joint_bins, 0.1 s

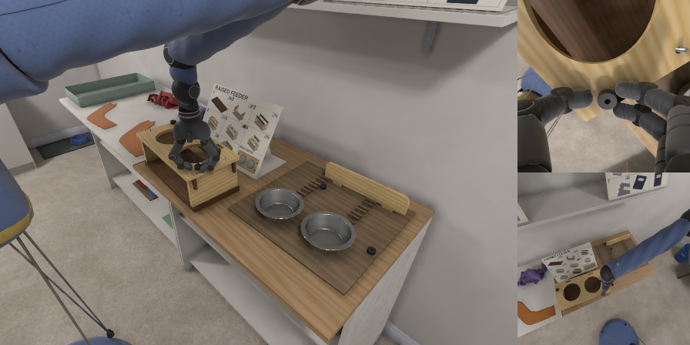R joints 107 35 -123 125 -64 -1 -132, 602 -164 156, 0 0 -100, 60 -80 0, 26, tips 0 -25 159, 15 23 160, -15 23 160. Torso joints 782. Base. Camera 55 -794 685, 68 48 -56, 57 -82 0

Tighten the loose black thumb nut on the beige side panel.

129 127 127 129 128 128 93 45 128 128 128 128 128 128 128 128 128 128 128 128 128
